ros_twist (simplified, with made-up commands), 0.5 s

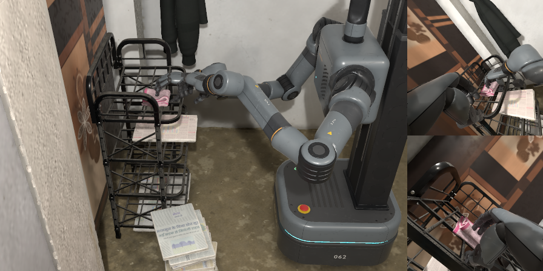R 684 -114 608, 60 -1 -80, 80 0 60, 48, tips 17 15 123, 26 79 125, 6 79 124, -15 79 121. L 565 77 730, 31 -30 -90, -63 65 -43, 24, tips 17 -27 123, 25 -67 125, 6 -67 125, -14 -67 121. Camera 468 1401 1544, 4 -80 -59, -100 -4 -1

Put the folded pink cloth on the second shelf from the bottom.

right_twist: {linear: {x: 0.000, y: 0.000, z: -0.001}, angular: {x: 0.00, y: 0.00, z: 0.00}}
right_gripper: {position: 0.036}
right_thumb: {thumb_x: 0.000, thumb_y: 0.013, thumb_z: 0.000}
right_index: {index_x: -0.002, index_y: -0.015, index_z: 0.000}
right_middle: {middle_x: 0.000, middle_y: -0.015, middle_z: 0.000}
right_ring: {ring_x: 0.002, ring_y: -0.017, ring_z: 0.000}
left_twist: {linear: {x: 0.000, y: 0.000, z: 0.000}, angular: {x: 0.00, y: 0.00, z: 0.00}}
left_gripper: {position: 0.024}
left_thumb: {thumb_x: 0.000, thumb_y: 0.000, thumb_z: 0.000}
left_index: {index_x: 0.000, index_y: 0.000, index_z: 0.000}
left_middle: {middle_x: 0.000, middle_y: 0.000, middle_z: 0.000}
left_ring: {ring_x: 0.000, ring_y: 0.000, ring_z: 0.000}
